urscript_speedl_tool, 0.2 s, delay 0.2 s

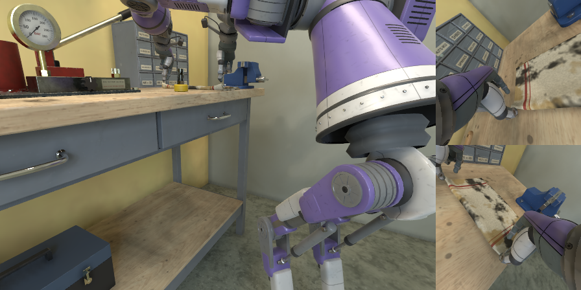R 10 -10 923, -12 99 -9, 10 11 99, 24, tips 15 20 124, 15 73 125, 6 44 74, -10 40 66. L -233 -10 1065, -21 97 11, -6 10 -99, 23, tips 15 -20 124, 15 -74 125, 6 -43 74, -10 -40 66. Camera 939, 0 27 96, 100 -1 0

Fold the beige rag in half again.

speedl(in_tool([0.034, 0.112, -0.035, 0.06, 0.06, -0.58]), a=5) # right
rq_move(191) # right
set_thumb([0.000, 0.000, 0.000]) # right
set_index([0.000, 0.000, 0.000]) # right
set_middle([0.000, 0.000, 0.000]) # right
set_ring([0.000, 0.000, 0.000]) # right
speedl(in_tool([0.057, 0.036, -0.043, -0.03, 0.21, -0.62]), a=5) # left
rq_move(193) # left
set_thumb([0.000, 0.000, 0.000]) # left
set_index([0.000, 0.000, 0.000]) # left
set_middle([0.000, 0.000, 0.000]) # left
set_ring([0.000, 0.000, 0.000]) # left
